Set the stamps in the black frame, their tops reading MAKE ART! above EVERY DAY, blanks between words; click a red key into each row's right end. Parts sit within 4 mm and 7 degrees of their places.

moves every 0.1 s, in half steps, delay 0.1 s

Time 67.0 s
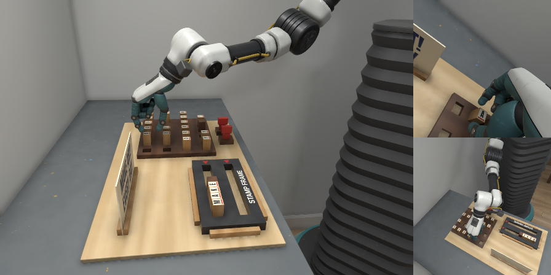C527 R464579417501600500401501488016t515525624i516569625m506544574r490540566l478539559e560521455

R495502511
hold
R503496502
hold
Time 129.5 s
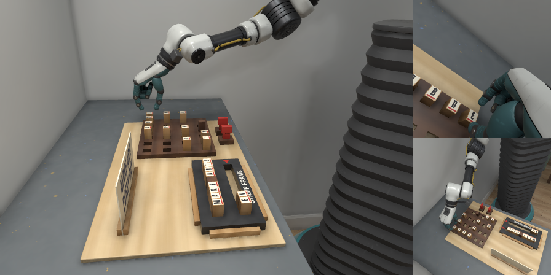C527 R456580457500600500401500488016t515525624i515569626m506543574r491541566l479539559e557515483

R504522501
R504526501
R504522498
R503514499
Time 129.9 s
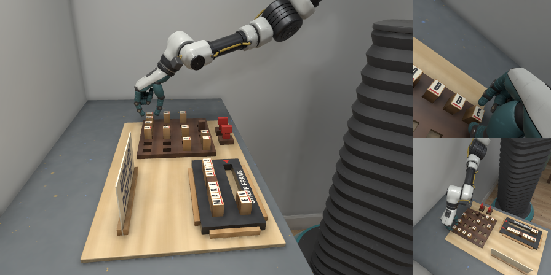C527 R456585457500600500401500488016t515525624i515569626m506543574r491541566l479539559e557517480

R503506499
hold
hold
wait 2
Rt500504500i500494500
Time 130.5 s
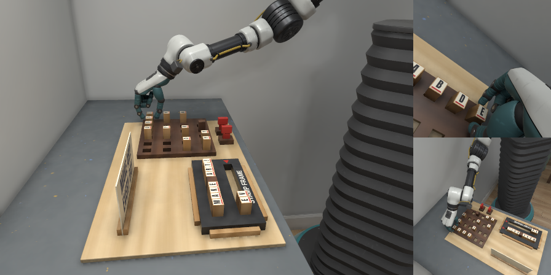C527 R456587457500600500401500488016t515525624i515569626m506543574r491541566l479539559e557517478

hold
Rt500504500i500494500
Rt500504500
Rt500499500
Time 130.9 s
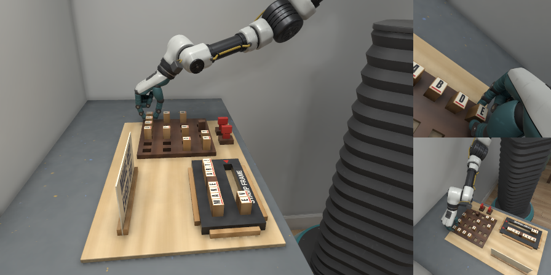C527 R456587457500600500401500488009t515529624i515563626m506543574r491541566l479539559e557517478

Rt500504499i501494498m500500499r500500499
Rt501508498i502490497m500500497r499500497l500500497
Rt501511497i502488496l501500497
R504494498i502490497m500500497r500500497
